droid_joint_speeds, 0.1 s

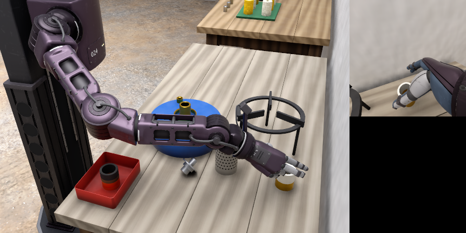R joints 61 41 -59 58 59 -28 72, 723 -264 887, 48 62 -62, 79 -62 0, 81, tips 12 -8 104, 20 86 105, 5 86 105, -8 33 55, -18 33 50. Torso joints 606. Base. Camera 655 -985 1474, -23 80 -55, 97 26 -3

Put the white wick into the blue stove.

[-0.08, -0.06, 0.00, -0.14, 0.07, 0.14, -0.12, 0.00, 0.000, 0.000, 0.000, 0.000, 0.000, 0.000, 0.000, 0.000, 0.000, 0.000, 0.000, 0.000, 0.000, 0.000, 0.000, 0.000, 0.000, 0.000, 0.00]
